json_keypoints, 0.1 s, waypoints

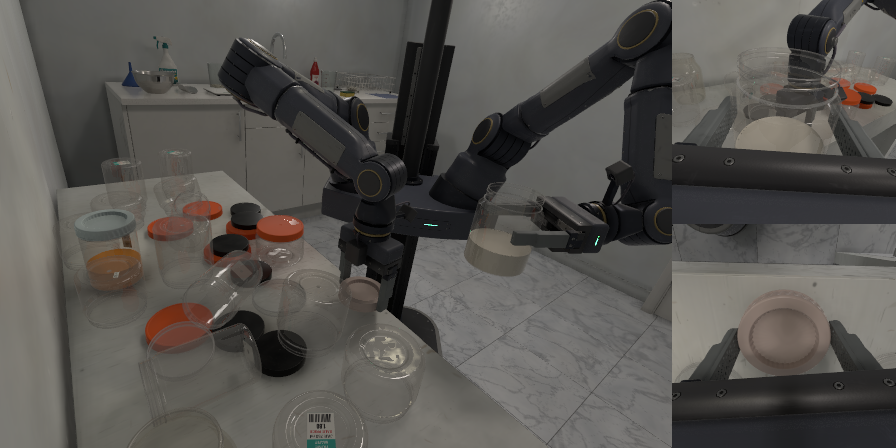R 465 -84 48, 0 0 -100, 62 78 0, 87. L 475 119 230, 17 -98 -7, -99 -17 0, 91. Camera 1009 -85 449, -89 -10 -44, -16 98 9
{"right": {"points": [465.3, -83.5, 168.2, 431.9, -125.6, 48.4, 498.5, -42.2, 48.1]}, "left": {"points": [454.8, 237.4, 238.9, 420.4, 109.9, 230.4, 530.1, 129.0, 230.0]}}

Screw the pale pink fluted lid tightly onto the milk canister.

{"right": {"points": [465.5, -83.7, 278.2, 434.9, -121.7, 158.3, 495.4, -45.8, 158.1]}, "left": {"points": [453.7, 237.9, 238.2, 424.4, 111.0, 230.2, 525.3, 129.1, 230.3]}}
